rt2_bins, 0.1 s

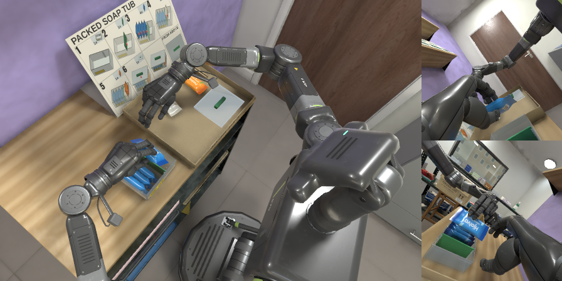R 490 -140 1001, 11 48 -87, 21 85 49, 55, tips 15 12 125, 23 83 125, 7 82 125, -10 42 59, -21 40 53. L 444 -33 993, -22 -70 -68, 14 66 -73, 17, tips 15 -29 124, 24 -61 126, 6 -62 125, -10 -41 57, -22 -42 51. Base. Camera 232 237 1733, 9 -47 -88, -90 -42 13

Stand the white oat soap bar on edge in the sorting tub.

0 134 113 122 119 133 125 109 128 128 128 128 128 128 128 128 128 128 127 128 128 128 128 129 129 127 141 128 130 249 128 128 128 128 128 128 128 128 128 128 128 128 128 128 128 128 128 128
